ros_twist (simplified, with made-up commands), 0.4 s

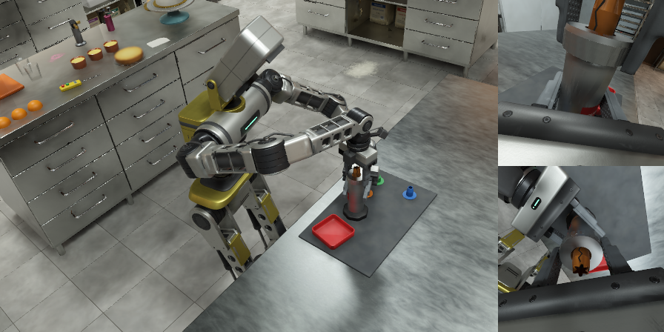R 464 19 167, 0 0 -100, 92 -39 0, 59. L 467 2 103, 17 -98 -9, -98 -17 0, 51. Base. Camera 825 -1008 1157, -45 61 -65, 85 51 -12

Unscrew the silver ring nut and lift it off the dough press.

right_twist: {linear: {x: 0.002, y: 0.001, z: 0.001}, angular: {x: -0.01, y: 0.00, z: 1.99}}
right_gripper: {position: 0.049}
left_twist: {linear: {x: 0.000, y: 0.000, z: 0.000}, angular: {x: 0.00, y: 0.00, z: 0.00}}
left_gripper: {position: 0.041}
cmd_vel: {linear: {x: 0.000, y: 0.000}, angular: {z: 0.000}}
